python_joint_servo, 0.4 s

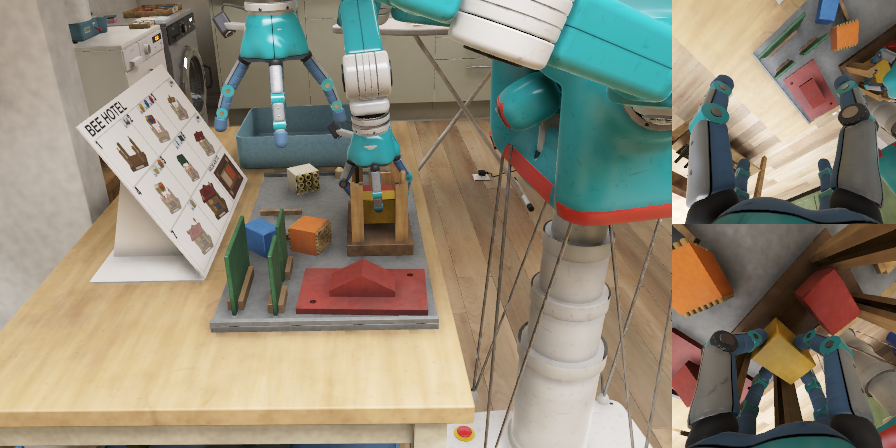R joints 106 17 -93 87 -71 75 92, 382 35 90, -8 -7 -99, -99 11 7, 52, tips 0 -33 123, 23 0 123, 0 33 123, -23 0 123. L joints 105 54 -75 75 -73 103 -45, 529 234 298, 0 0 -100, 0 -100 0, 126, tips 0 73 123, 73 0 123, 0 -73 123, -73 0 123. Torso joints 389. Base. Camera 514 966 515, -6 -89 -45, -100 9 -4
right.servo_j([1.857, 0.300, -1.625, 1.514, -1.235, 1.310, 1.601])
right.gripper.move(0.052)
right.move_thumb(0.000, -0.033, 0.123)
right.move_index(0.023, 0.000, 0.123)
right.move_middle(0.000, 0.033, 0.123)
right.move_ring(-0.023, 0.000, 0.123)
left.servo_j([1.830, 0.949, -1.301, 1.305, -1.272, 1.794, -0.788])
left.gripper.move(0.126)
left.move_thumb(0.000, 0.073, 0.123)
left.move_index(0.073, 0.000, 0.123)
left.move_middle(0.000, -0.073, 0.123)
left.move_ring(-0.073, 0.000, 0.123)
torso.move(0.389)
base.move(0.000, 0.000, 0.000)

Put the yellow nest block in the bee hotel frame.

right.servo_j([1.834, 0.266, -1.645, 1.490, -1.263, 1.283, 1.607])
right.gripper.move(0.038)
right.move_thumb(0.000, -0.016, 0.117)
right.move_index(0.001, 0.000, 0.112)
right.move_middle(0.000, 0.009, 0.114)
right.move_ring(-0.002, 0.000, 0.113)
